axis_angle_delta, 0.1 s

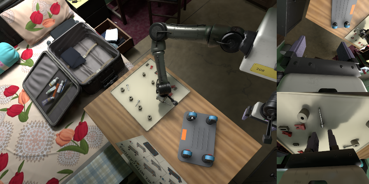R 291 -501 57, -1 -9 -100, 99 -11 0, 30. L 369 -17 465, 0 0 -100, 0 -100 0, 94. Base. Camera 753 -222 1299, -31 -33 -89, -48 87 -15

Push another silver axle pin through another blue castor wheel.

right position: 0.0 -0.1 -0.6; rotation: -0.26 -0.03 -0.96 1.1
left position: 0.0 0.0 0.0
base: 0.0 0.0 0.0
